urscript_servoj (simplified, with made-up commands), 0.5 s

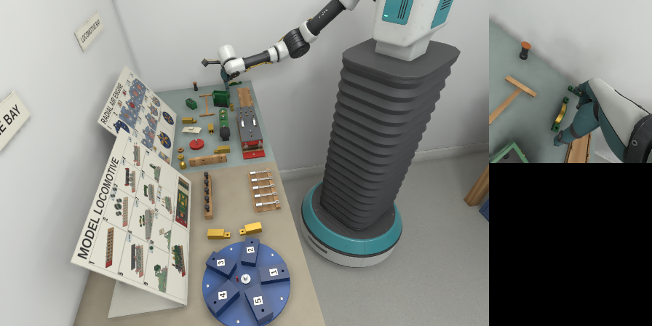R joints 17 38 63 -1 -95 103, 349 -637 896, -1 -2 -100, -50 -87 2, 71, tips 15 -12 123, 15 104 124, 6 44 75, -10 40 66, -21 39 60. Torso joints 449. Base. Camera 1033 491 1553, -41 -62 -67, -79 60 -8
servoj([0.3033, 0.6588, 1.1039, -0.0248, -1.6606, 1.8040])
rq_move(66)
set_thumb([0.015, -0.012, 0.123])
set_index([0.015, 0.104, 0.124])
set_middle([0.006, 0.044, 0.075])
set_ring([-0.010, 0.040, 0.066])
set_little([-0.021, 0.039, 0.060])
set_torso([0.449])
set_base([0.000, 0.000, 0.0000])

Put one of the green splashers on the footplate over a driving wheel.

servoj([0.3111, 0.6411, 1.0562, -0.0426, -1.6187, 1.8092])
rq_move(65)
set_index([0.015, 0.105, 0.124])
set_middle([0.006, 0.044, 0.074])
set_ring([-0.010, 0.040, 0.065])
set_little([-0.022, 0.039, 0.059])
set_base([0.000, 0.000, -0.0003])
